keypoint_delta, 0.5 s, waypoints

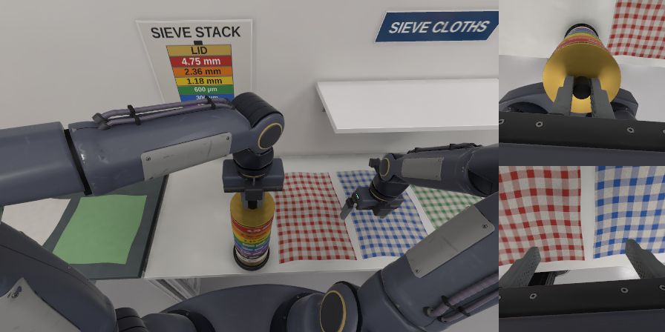R 346 618 322, 0 100 0, 100 0 3, 110. L 7 432 257, 0 100 0, 100 0 3, 21. Base. Head -6 50. Camera 750, 0 77 64, 100 0 0

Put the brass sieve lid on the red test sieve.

L500511500488500499511500500
